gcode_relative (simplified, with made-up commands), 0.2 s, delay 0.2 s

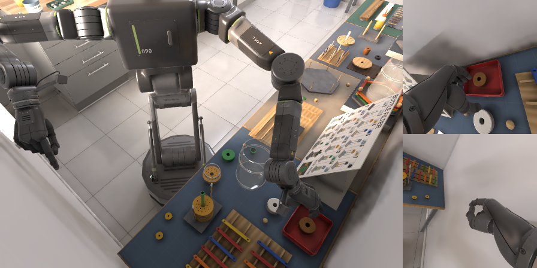R 439 -303 312, 17 4 -98, 96 21 17, 0, tips 32 78 95, 29 110 122, 6 40 64, -10 37 59, -22 37 54. L 599 428 78, 1 0 -100, -34 -94 -1, 68, tips 15 -5 125, 21 -88 125, 4 -89 126, -13 -89 122, -27 -90 109. Base. Camera 865 92 893, -61 4 -79, 9 100 -2

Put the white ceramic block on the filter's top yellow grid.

T2 G91 G1 X-8.7 Y-10.4 Z-2.2 A0.0 B-0.1 C7.9 S68.7
